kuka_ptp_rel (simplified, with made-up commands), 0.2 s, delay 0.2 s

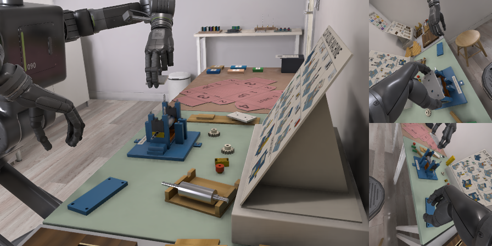R joints 73 97 -68 133 101 -51 -17, 343 -297 122, 0 0 -100, 64 77 0, 30, tips 15 25 125, 21 69 126, 4 69 125, -13 70 121, -28 72 110. L joints 106 37 -90 105 106 -56 -14, 453 23 184, 1 -1 -100, -18 98 -2, 81, tips 15 1 124, 24 -96 126, 7 -95 125, -10 -40 59, -20 -38 55. Torso joints 206. Base. Camera 805 -881 402, -27 90 -34, 96 27 -5

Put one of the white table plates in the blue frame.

R: PTP_REL {A1 0.02, A2 -0.03, A3 0.04, A4 0.08, A5 -0.09, A6 -0.04, A7 0.14}
R: GRIP(29.0)
L: PTP_REL {A1 -3.30, A2 -1.21, A3 -0.95, A4 -0.31, A5 -1.94, A6 1.47, A7 -2.55}
L: GRIP(66.5)
